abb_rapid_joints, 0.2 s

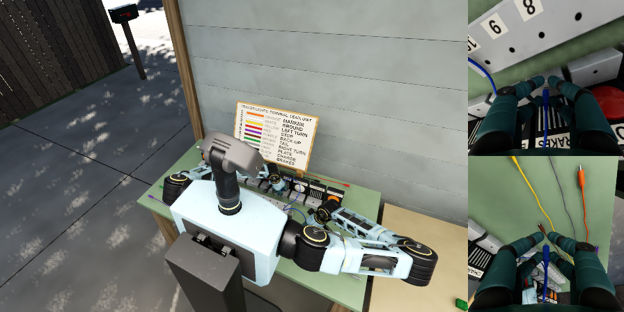R joints 69 71 -100 128 -113 53 86, 367 -184 146, 13 29 -95, -90 43 1, 4, tips 19 -10 131, 19 10 131, -19 11 132, -19 -11 131. L joints 60 10 -88 56 -126 56 121, 588 41 59, 32 -8 -94, 40 91 6, 4, tips 19 10 131, 19 -10 131, -19 -11 131, -19 11 131. Torso joints 821. Base. Camera -294 -269 1154, 62 42 -66, 49 -87 -9
T_ROB_R: MoveAbsJ [69.5,70.6,-100.1,127.5,-112.5,53.1,86.0], vmax, fine, tool0;
T_ROB_R: g_MoveTo 4.2;
T_ROB_R: Set_thumb [18.6,-10.3,131.1];
T_ROB_R: Set_index [18.6,10.0,131.4];
T_ROB_R: Set_middle [-18.6,11.4,131.5];
T_ROB_R: Set_ring [-18.6,-11.2,131.5];
T_ROB_L: MoveAbsJ [60.5,10.4,-87.8,56.1,-126.2,56.3,120.5], vmax, fine, tool0;
T_ROB_L: g_MoveTo 3.6;
T_ROB_L: Set_thumb [18.6,10.1,131.3];
T_ROB_L: Set_index [18.6,-9.8,130.7];
T_ROB_L: Set_middle [-18.6,-11.2,131.5];
T_ROB_L: Set_ring [-18.6,11.2,131.4];
Set_torso [820.8];
Set_base [0.0,0.0,0.0];

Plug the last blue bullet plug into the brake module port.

T_ROB_R: MoveAbsJ [69.5,70.5,-100.0,127.4,-112.4,53.1,85.9], vmax, fine, tool0;
T_ROB_R: g_MoveTo 3.7;
T_ROB_R: Set_thumb [18.6,-10.8,131.0];
T_ROB_R: Set_index [18.6,9.5,130.7];
T_ROB_R: Set_middle [-18.6,-19.6,113.5];
T_ROB_R: Set_ring [-18.6,16.8,115.5];
T_ROB_L: MoveAbsJ [60.1,9.8,-87.8,54.8,-126.1,55.7,120.0], vmax, fine, tool0;
T_ROB_L: g_MoveTo 4.0;
T_ROB_L: Set_thumb [18.6,10.8,131.0];
T_ROB_L: Set_index [18.6,-9.8,130.6];
T_ROB_L: Set_middle [-18.6,17.8,113.5];
T_ROB_L: Set_ring [-18.6,-17.7,114.5];
Set_base [0.3,0.0,0.0];
